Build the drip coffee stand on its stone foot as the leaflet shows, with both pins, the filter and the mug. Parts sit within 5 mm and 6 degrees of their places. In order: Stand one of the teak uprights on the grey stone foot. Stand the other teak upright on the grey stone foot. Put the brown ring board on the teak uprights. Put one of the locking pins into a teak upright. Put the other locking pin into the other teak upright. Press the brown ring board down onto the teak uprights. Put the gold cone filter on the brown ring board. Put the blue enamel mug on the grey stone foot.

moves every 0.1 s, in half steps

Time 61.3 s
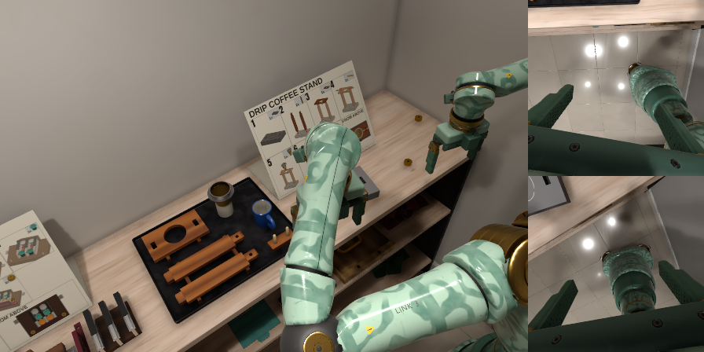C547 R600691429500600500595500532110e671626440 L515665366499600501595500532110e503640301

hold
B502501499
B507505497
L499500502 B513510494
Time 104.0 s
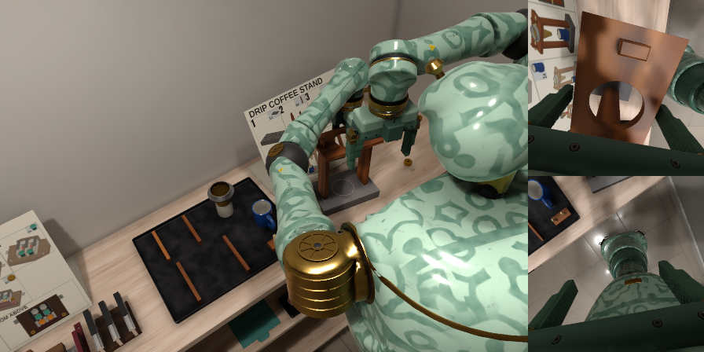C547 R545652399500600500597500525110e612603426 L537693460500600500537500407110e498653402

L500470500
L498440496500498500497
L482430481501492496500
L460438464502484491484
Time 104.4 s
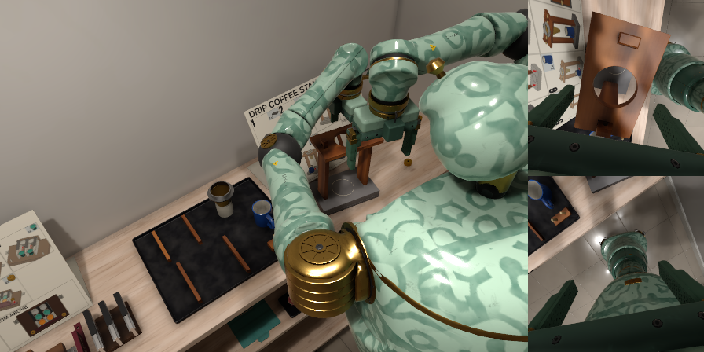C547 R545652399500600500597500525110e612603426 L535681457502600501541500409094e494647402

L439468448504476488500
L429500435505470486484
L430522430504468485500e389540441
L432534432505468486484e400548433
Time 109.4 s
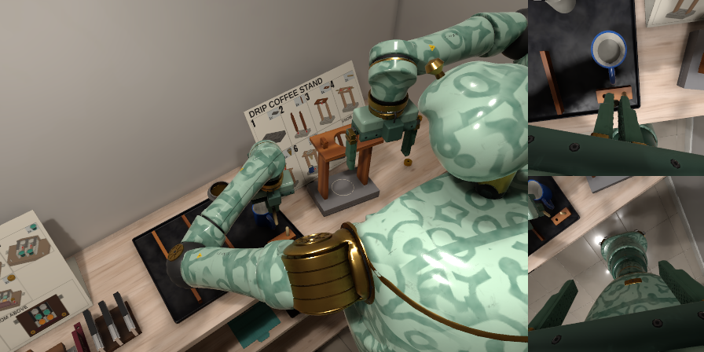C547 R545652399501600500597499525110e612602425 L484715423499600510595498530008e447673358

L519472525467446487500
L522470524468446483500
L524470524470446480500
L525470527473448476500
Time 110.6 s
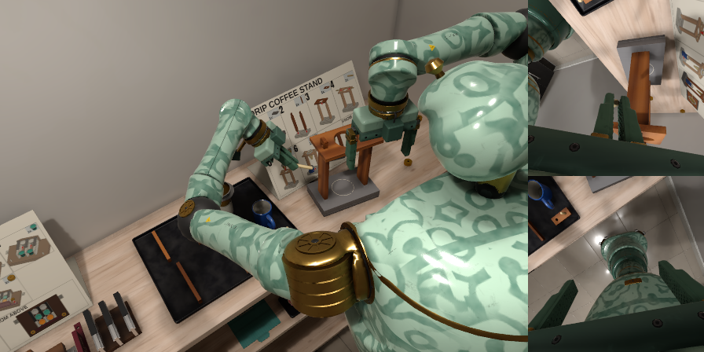C547 R545653399500600500597500525110e612602426 L502693443565576499501500600008e451662373

L529458528504446465500e483534457
L527466524505452471500e488536460
L525478517506462479500
L515488509504478488500
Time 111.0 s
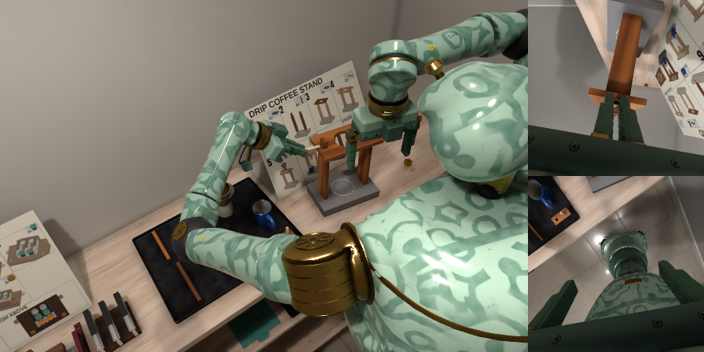C547 R545653399500600500597500525110e612603426 L508686448575560527466500594008e449669365

L506496502504492495500
hold
hold
hold
L500504500
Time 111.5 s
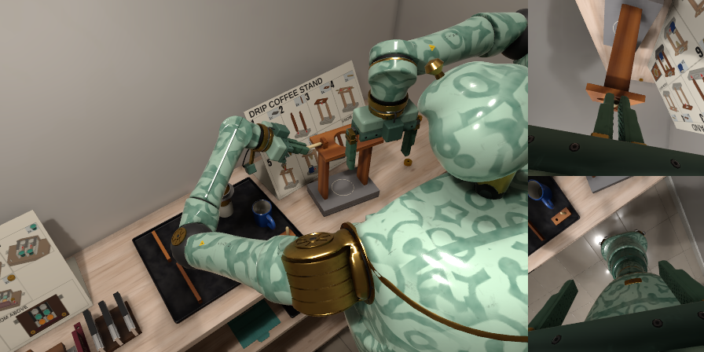C547 R545652399500600500597500525110e612603426 L508686448575558530463500593008e448670364

L500510500499500502500
L502512501
L502510501
L505506504
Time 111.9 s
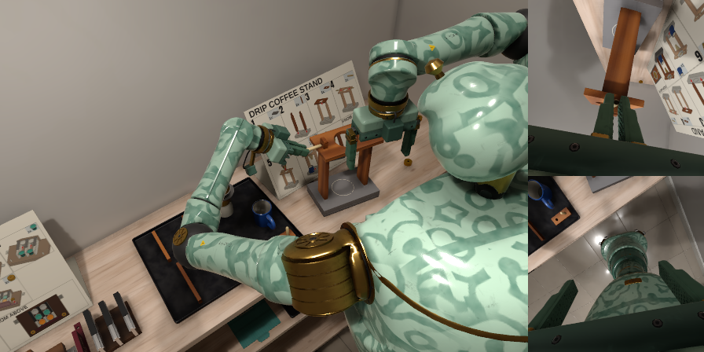C547 R545652399500600500597500525110e612603426 L508688449575559530463500593008e449671364

L508500503
L510498503
L512498504
L510500503
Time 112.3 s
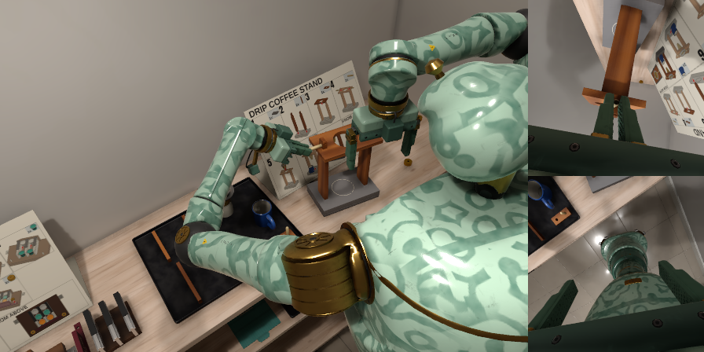C547 R545652399500600500597500525110e612603426 L511688450575559530463500593008e450671366

L510500503
L510498503
L510498503
L510498503
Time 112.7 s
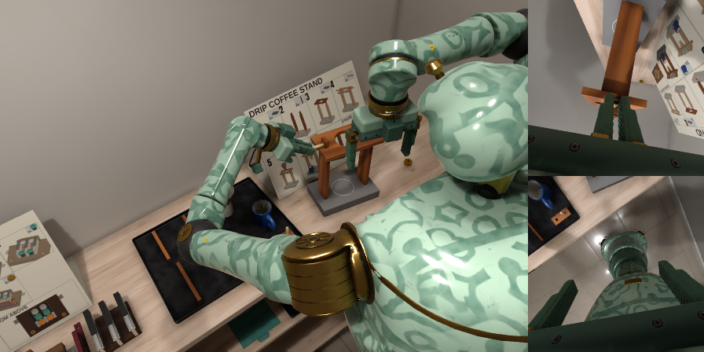C547 R545652399500600500597500525110e612603426 L513688451575559530463500593008e451671367

L510500503
L510500503
L510498503
L510498503
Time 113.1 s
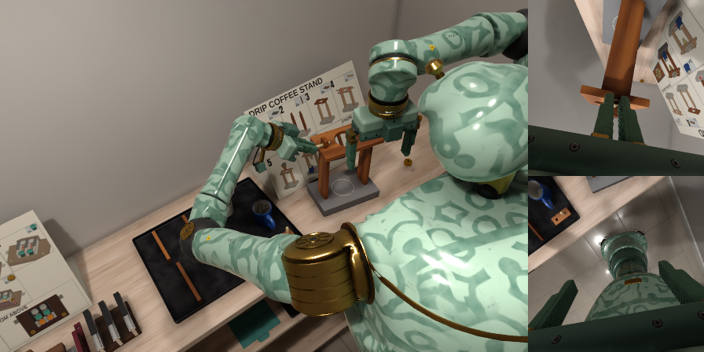C547 R545652399500600500597500525110e612603426 L515688452575559530463500593008e452671368

L510500503
L510500503
L512498501
L512500501
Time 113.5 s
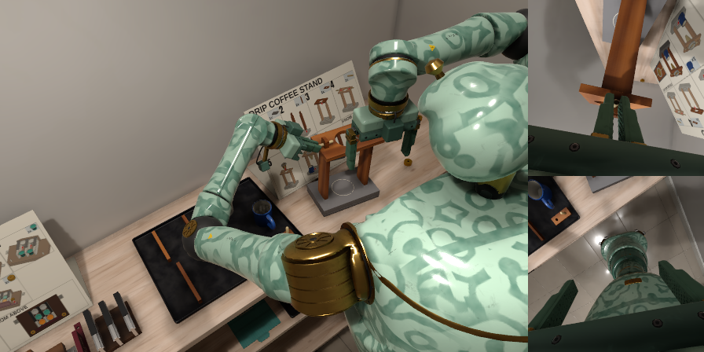C547 R545652399500600500597500525110e612603426 L517688452575559530463500593008e453671369

L510500503
L510500503
L510500503
hold
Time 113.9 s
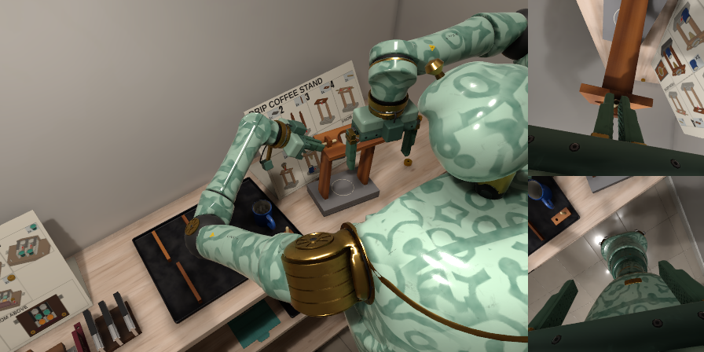C547 R545652399500600500597500525110e612603426 L519688453575559530463500593008e454671370

hold
L503500500
hold
L500500500
L494500498500502500500
R497504500500498500500 L489500494
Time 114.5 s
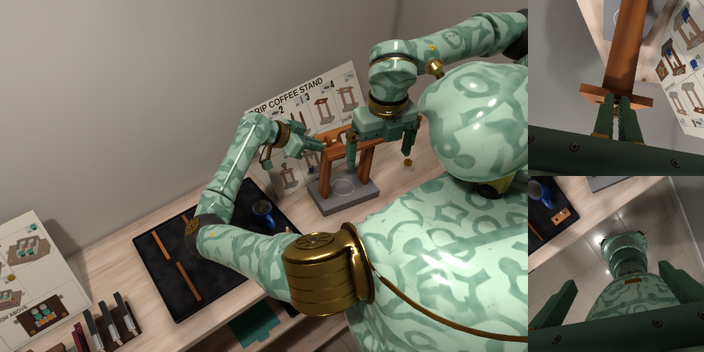C547 R545653399500600500597500525110e612603426 L519688453575559529464500593008e454671370

R481528511503490502500 L486500495
R463556522508480503482 L486500495500500500514
R451572530509474505500 L491500495
R447580532511470506480
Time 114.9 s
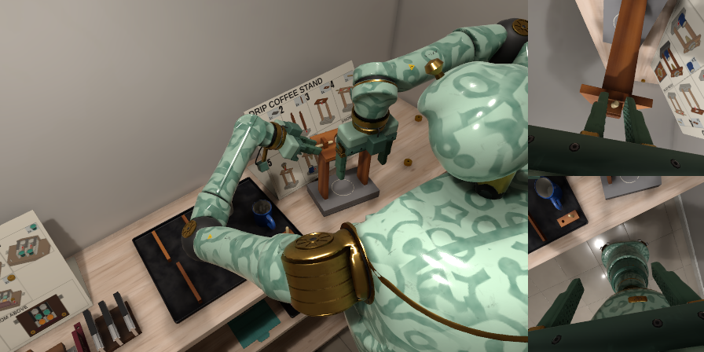C547 R536665404498600505592500540078e607607427 L516689452575559529463500593022e453671369

R444582533509470507500 L500498500
R444584533511468509482 L496496499
R441584530513466510500 L471490488
R439582526511464511481 L440484479499500504500
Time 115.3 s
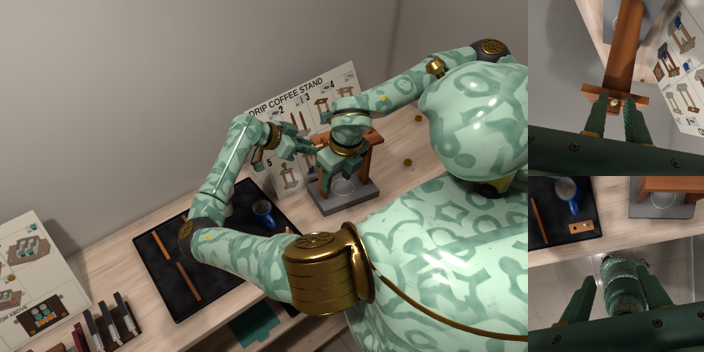C547 R524684411490599511579501561042e598617427 L512687450575559530463500593022e451670367

R437582522511464511500 L416494481494506518500
R437584522513464513494e465562496 L403508488491512531500
R437584519513464513500e469566494 L395516495488516539500
R438584515513464513500 L391522497487516543500
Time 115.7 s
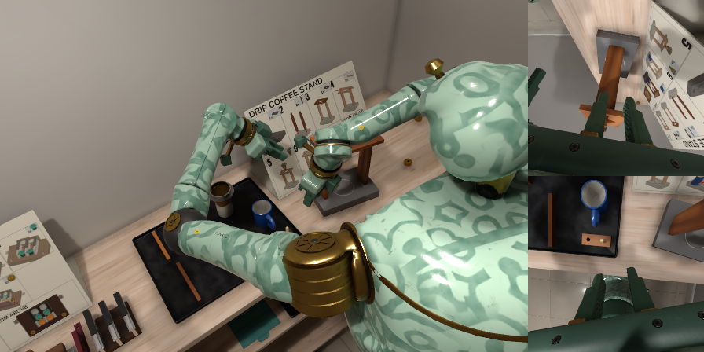C547 R510702415479597514560501580030e590630426 L490689448561577519472499596022e446662367

R439584511510468513500 L392522495488514544500
R443584509509474512500 L392522492491514544500
R453576509507482508500 L391522491492514542500
R464562510504490505500 L392522489491512541500
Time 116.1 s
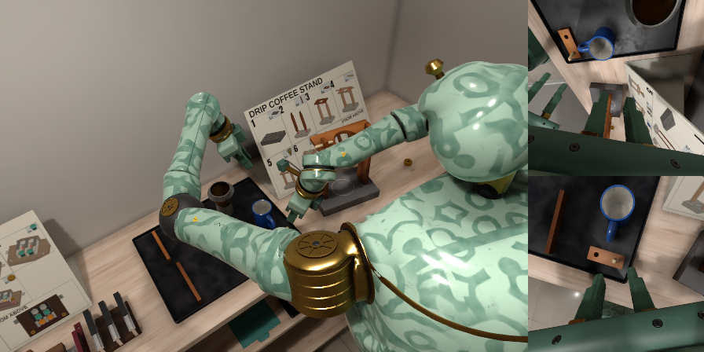C547 R499718417471594515546500589030e583644422 L470693446540591509481499598022e446654370

R481536505 L400518488492510539500
L417514489494510534500e502494504
R500498500 L452508490496506522500
L485504496
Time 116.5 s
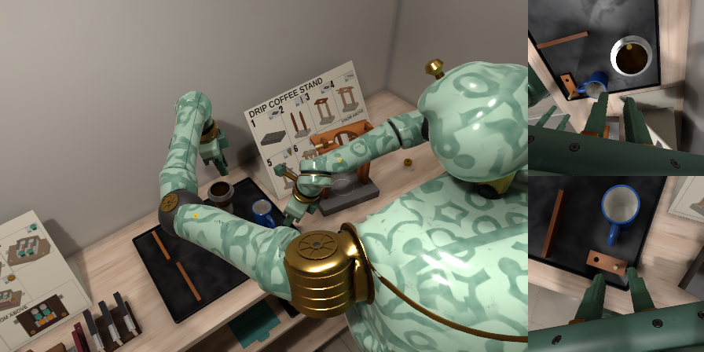C547 R497723418469594515544500590030e581647420 L452697443518598502487500599022e446652371

hold
hold
R493510502509500517500
R485522506517500533500e530538511
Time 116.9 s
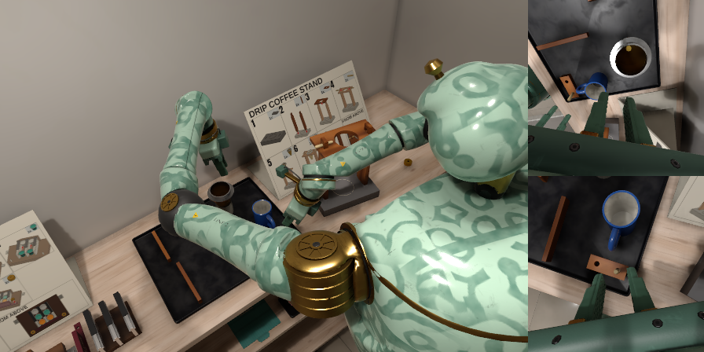C547 R495725418461590519544500590030e583648421 L452697443518598502487500599022e446652371

R488536506515500532500
R492544501512500524500
R496546499507500513500
R500540497
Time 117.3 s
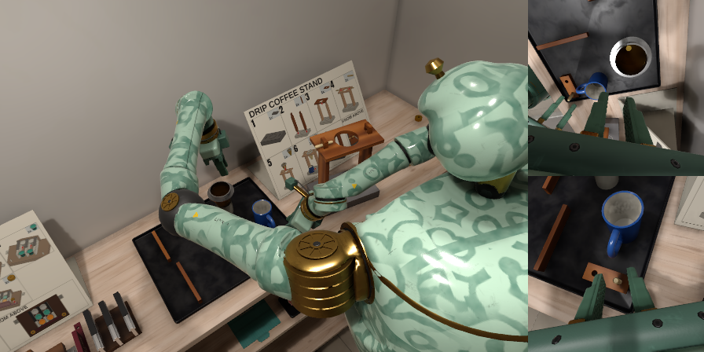C547 R494733419449582525544500590030e587658420 L452697444518598502487500599022e446652371

R501524498
R501508498500500500470
hold
R500500500
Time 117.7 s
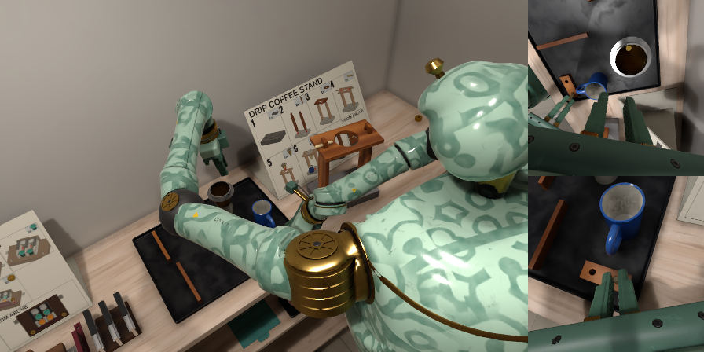C547 R494736419449582525544500590008e586661419 L452697444518598502487500599022e446652371

hold
hold
hold
R500472500
R504440501500502500500
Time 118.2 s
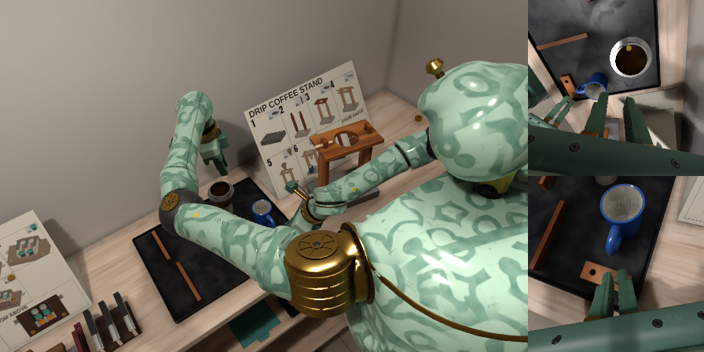C547 R493734419449582526545500590008e586659420 L452697444518598502487500599022e446652371

R524422498495514494500
R544418499491530485500
R562426502486544479500
R574438506480554474500e509442512
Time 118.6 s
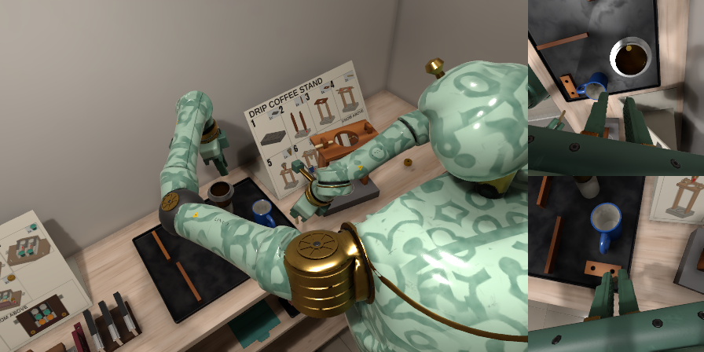C547 R502717419462588529562500579008e588645425 L452697444518598502487500599022e446652371

R578450510475556473500
R577454512471556475500
R573458514469556478500
R571460517466556481500
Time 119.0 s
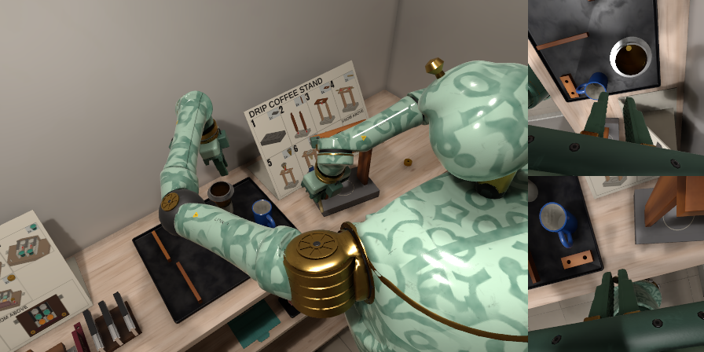C547 R518707422489597521588500547008e593636427 L452697444518598502487500599022e446652371

R568462523464556485500
R567464524463556489500
R565464527462554493500
R562464531460554497500e565514517
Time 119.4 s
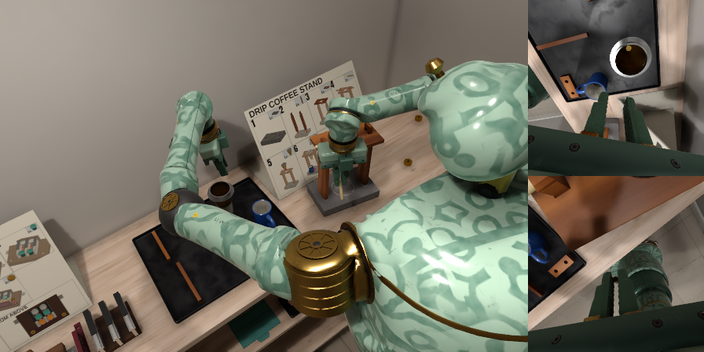C547 R531700427501600499599499512008e604634431 L452697444518598502487500599022e446652371

R560464537460554502500
R558466540461554505500
R556466546463554509500
R555468550463554515500
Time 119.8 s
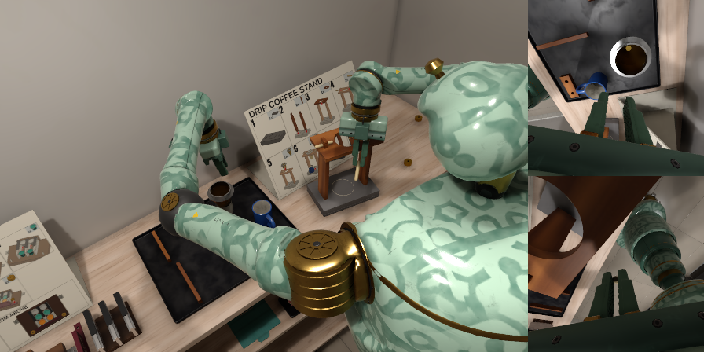C547 R545691437490594468594499467008e621638434 L452697444518598502487500599022e446652371

R554468557465554519500
R553470562467554520500
R551472568469552524500
R551474575474552528500
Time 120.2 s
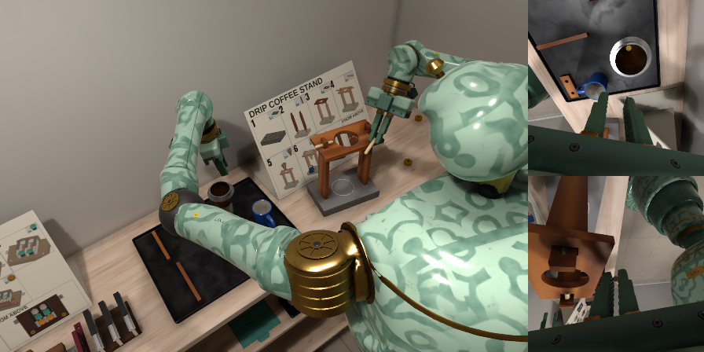C547 R556685450460580456574499432008e637644433 L453697444518598502487500599022e446652371

R552480583477554530500
R549490586481552531500
R532512573488542526500
R512528553492532519500
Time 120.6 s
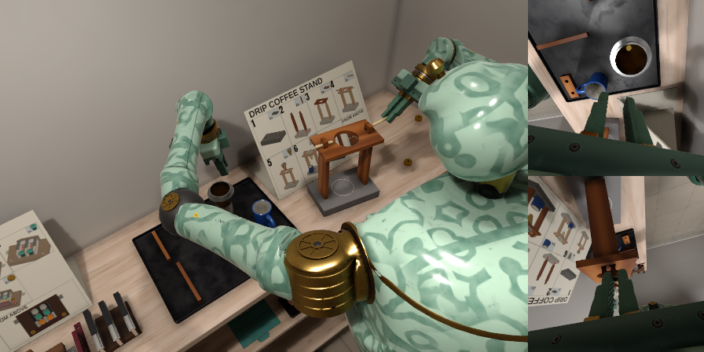C547 R566683468430562465544500410008e648652429 L453697444518598502487500599022e446652371

R502522527497518510500
R499508507
hold
hold
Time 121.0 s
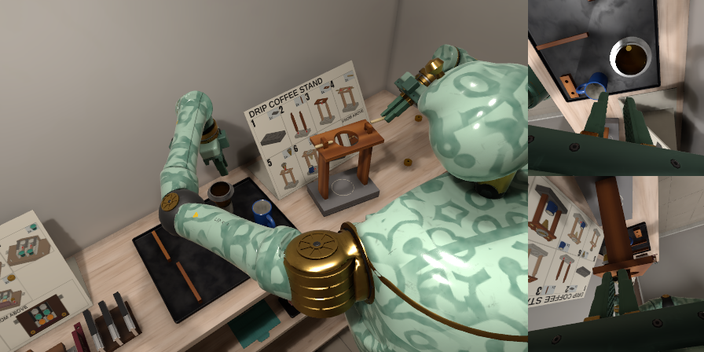C547 R566686472424558470537500407008e649655428 L452697444518598502487500599022e446652371

hold
hold
hold
R500498497
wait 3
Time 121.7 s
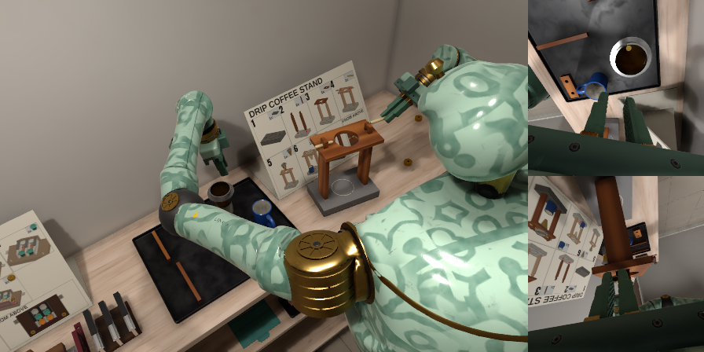C547 R566686472424558470537500407008e649655428 L452697444518598502487500599022e446652371

R501504496
R502508494
R502508494
R502508494498502499500
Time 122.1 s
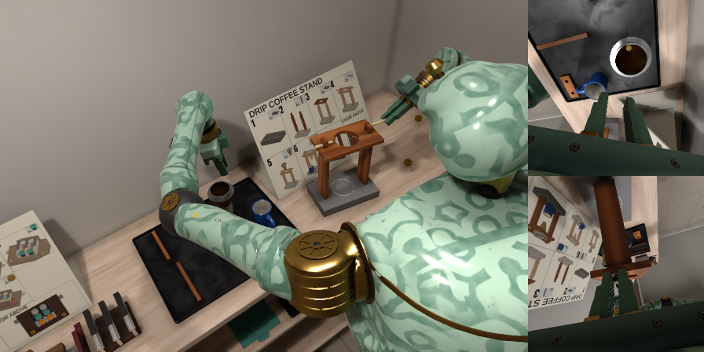C547 R566687471424558470537500407008e650656428 L453697444518598502487500599022e446652371

R503508492
R503508492
R498504493
R491500495
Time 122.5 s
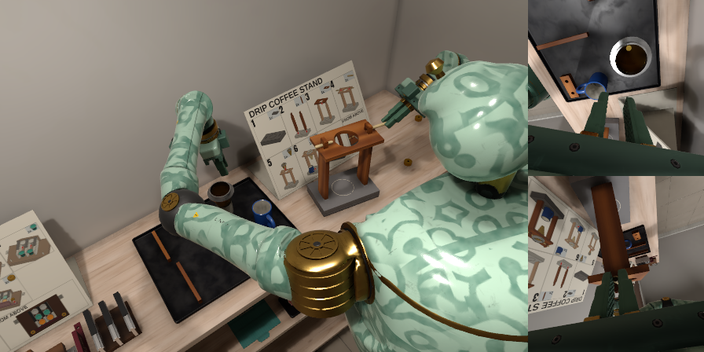C547 R566689469425559471536499407008e651657427 L453697444518598502487500599022e446652371

R488498496
R489500494
R491500495
R491498495
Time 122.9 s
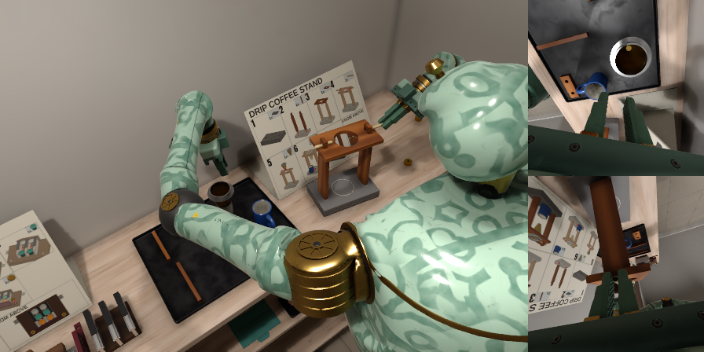C547 R564689469425559470536499407008e650657427 L452697444518598502487500599022e446652371

R491498495
R489498494
R489498494
R491498495
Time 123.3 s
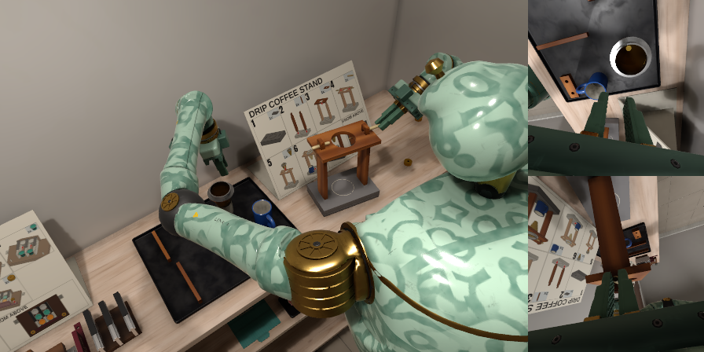C547 R562689468425559471536499407008e649657427 L452697444518598502487500599022e446652371

R491498495
R491498495
R489498494
R489498494
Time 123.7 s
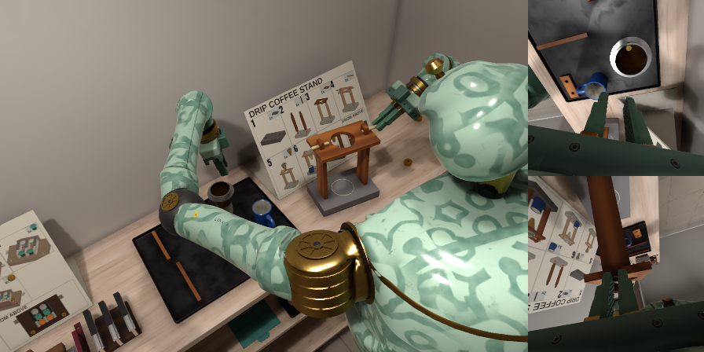C547 R560689467425559471536500407008e648658428 L452697444518598502487500599022e446652371

R489500494
R491500495
R491500495
R491498495
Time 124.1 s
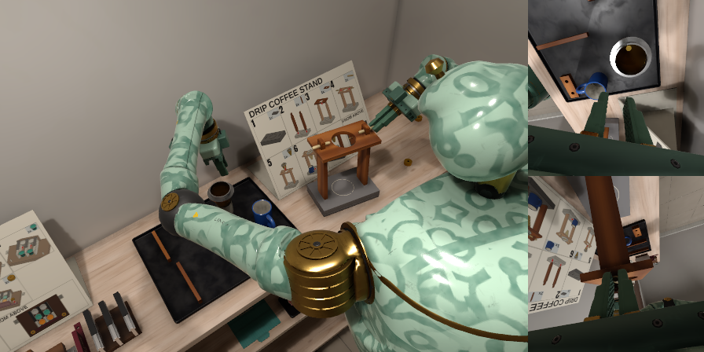C547 R557689466425559470536500407008e647658428 L452697444518598502487500599022e446652371

R491498495
R491500495
hold
hold
hold
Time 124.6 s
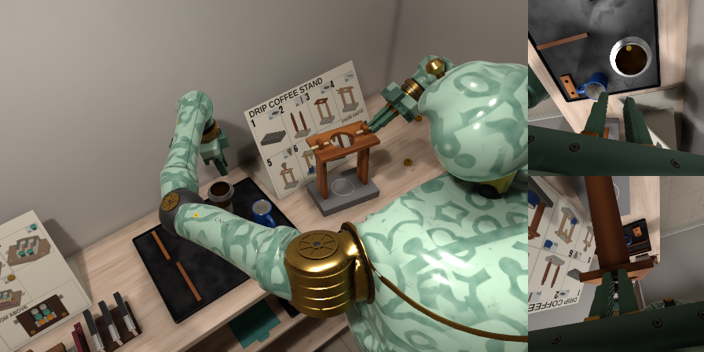C547 R556689465425559471536500407008e646658428 L453697444518598502487500599022e446652371

R510498503 L494526508500504513540
R521500506500500500514 L489550514499508524540
R516500505 L489556517499508524540
R508498503 L490546513500508520522
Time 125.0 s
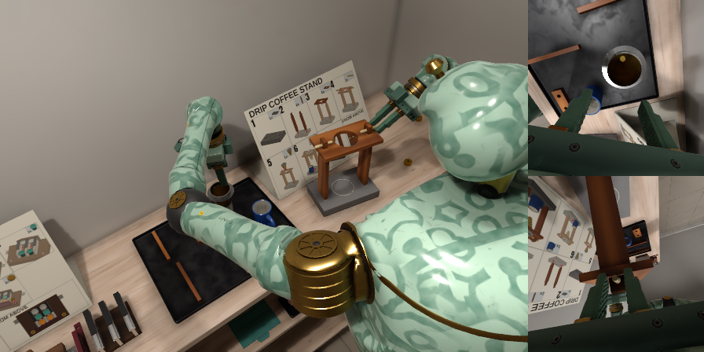C547 R559689466425559471536499407022e647658428 L451705446505600500491500600076e449655374

R501498498 L494528505
R503498500
R524492508 L500500500502500501500
R547482514
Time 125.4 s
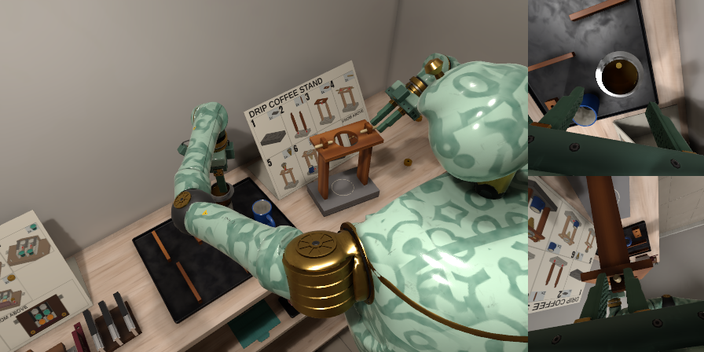C547 R561688467425559471536499407022e648657428 L450709447500600500493500600084e450656375

R555462510
R553444500500498500500
R547432491499498502500
R543426488499498502500
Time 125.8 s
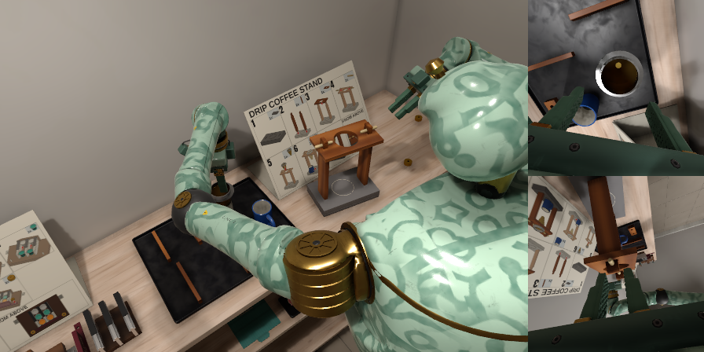C547 R572678468424558470536500407022e656652426 L450709447500600500493500600084e450656375

R543424490499498502500
R543424493499498502500
R543426493
R545428492500500500500
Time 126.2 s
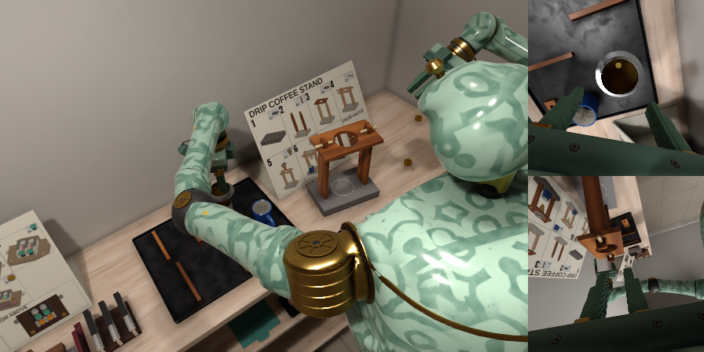C547 R582661467424558469537500407022e662644424 L450709447500600500493500600084e450656375

R540436491501502498500
R535446491
R519470495
R507490498
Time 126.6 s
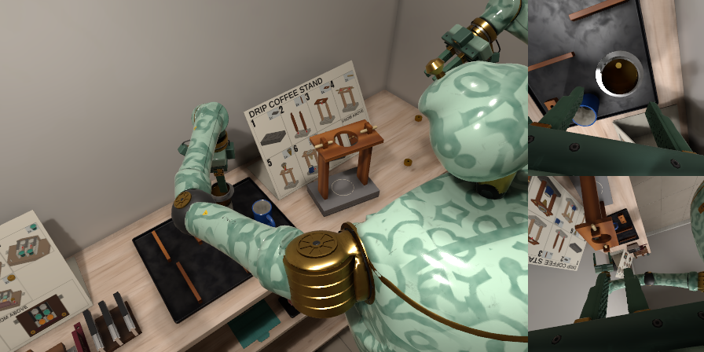C547 R589650466424558471536500407022e666639422 L450709447500600500493500600084e450656375

hold
hold
L481524498
L466550499
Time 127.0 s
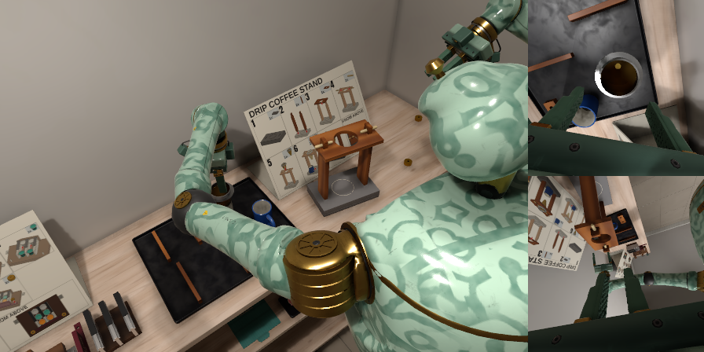C547 R589650466424558470536500407022e666639422 L448711447500600500493500600084e451657375

L474558500
L492546501
L500526500
L500508500
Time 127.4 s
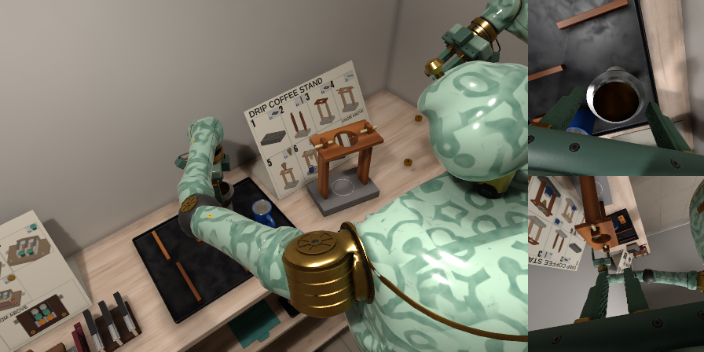C547 R589650466424558470536500407022e666639422 L445721447500600500493500600084e453661375

hold
hold
L500500500500500500460
L501500498500500500460
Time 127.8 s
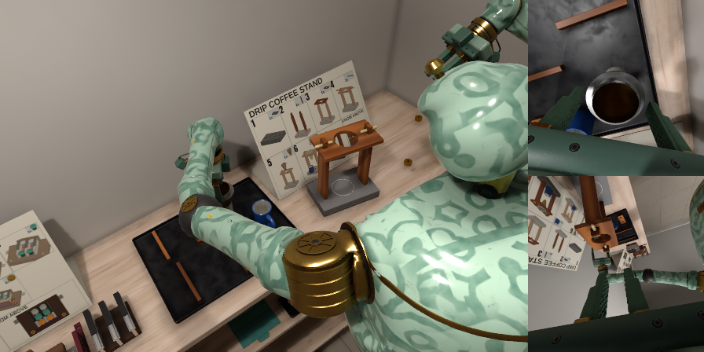C547 R589650466424558470536500407022e666639422 L445721447500600500493500600084e453661375

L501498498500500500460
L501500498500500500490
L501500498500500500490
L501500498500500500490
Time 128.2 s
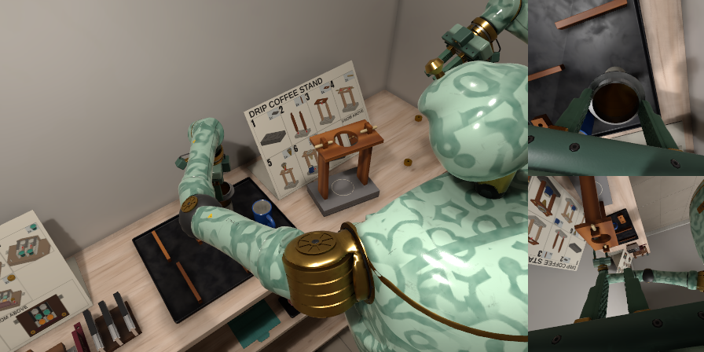C547 R589650466424558470536500407022e666639422 L445721447500600500493500600063e453661375

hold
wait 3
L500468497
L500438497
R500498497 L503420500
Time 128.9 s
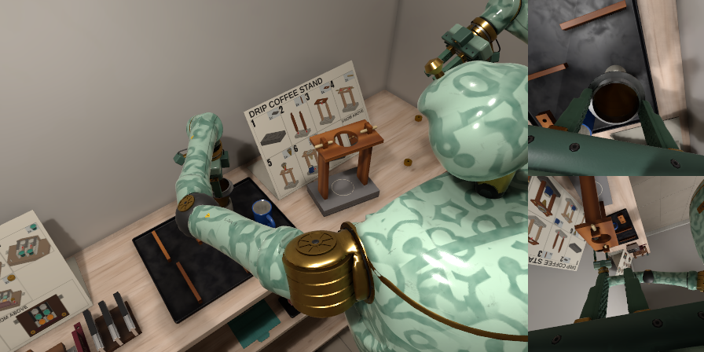C547 R589650466424558470536500407022e666639422 L445715447500600500493500600064e451659375

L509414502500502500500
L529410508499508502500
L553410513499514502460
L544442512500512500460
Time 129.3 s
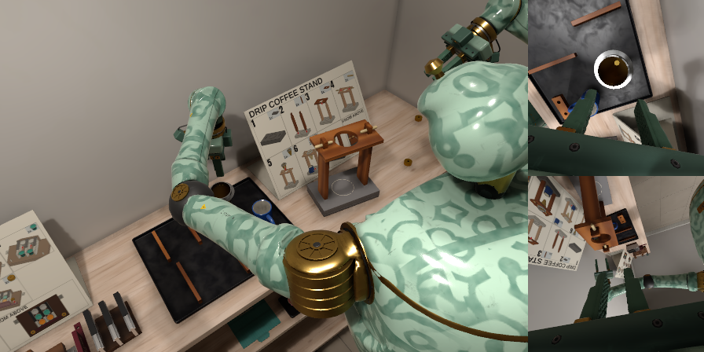C547 R589650466424558470536500407022e666639422 L449698448499600501497499600053e450650377

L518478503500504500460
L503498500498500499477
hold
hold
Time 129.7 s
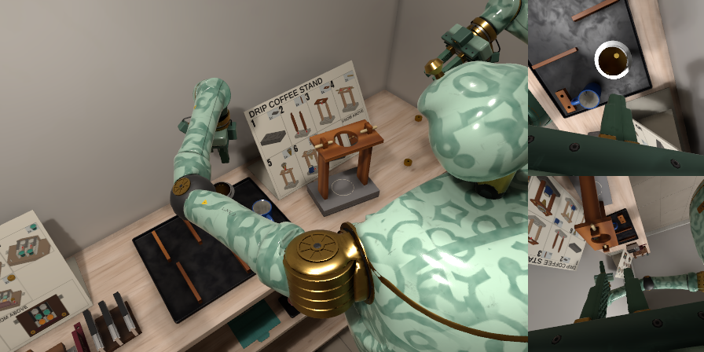C547 R589650466424558470536500407022e666639422 L453694449500600500501500600000e451649378

L500504497502500501540
L493530489506496502540
L486558479509490505540
L483566479512490504540
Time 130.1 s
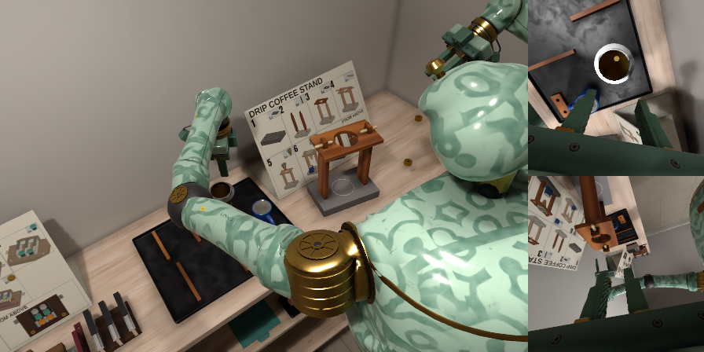C547 R589650466424558470536500407022e666639422 L452700447497600504497496600058e448653374

L485558483512492504526
L493534489
hold
hold
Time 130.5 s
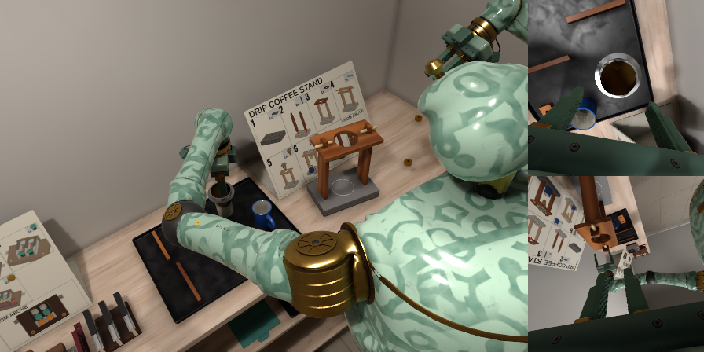C547 R589650466424558470536500407022e666639422 L450708445495599509494491599084e446658369

hold
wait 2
L483528502
L469558504
L476562504
